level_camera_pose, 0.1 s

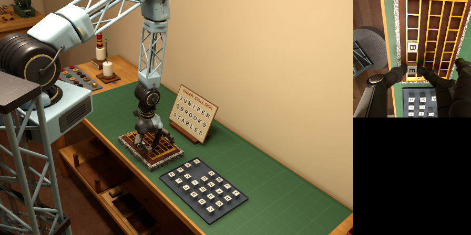R -70 1020 1270, 3 100 3, 79 -4 61, 20, tips 0 -23 176, 30 110 168, 0 20 178, -30 110 168. Camera 1094, 3 56 83, 100 -5 0
R483755568503600503579496561020t500500500i500500500m500500500r500500500

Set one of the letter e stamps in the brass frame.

R483757568503600503579496561005t500503499i500501500m500495499r500501500
